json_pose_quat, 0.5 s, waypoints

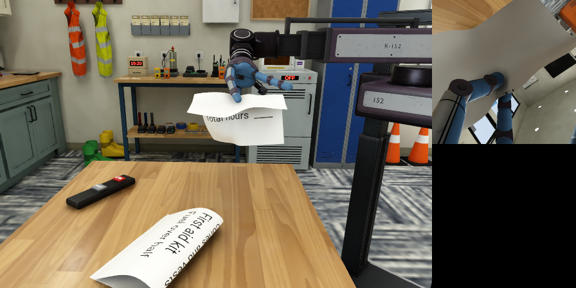R 585 -222 1123, 63 59 -50, 17 53 83, 72, tips 0 -8 147, 99 57 126, -8 6 148. Camera 1148 289 1260, -65 -69 -31, -73 68 1
{"arm": {"position": [0.585, -0.222, 1.123], "rotation": [0.258, 0.234, 0.834, 0.428], "gripper": 0.072, "thumb": [0.000, -0.008, 0.147], "index": [0.099, 0.057, 0.126], "middle": [-0.008, 0.006, 0.148]}}

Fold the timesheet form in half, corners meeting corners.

{"arm": {"position": [0.586, -0.223, 1.106], "rotation": [0.226, 0.181, 0.869, 0.402], "gripper": 0.070, "thumb": [0.000, -0.007, 0.146], "middle": [-0.006, 0.004, 0.147]}}
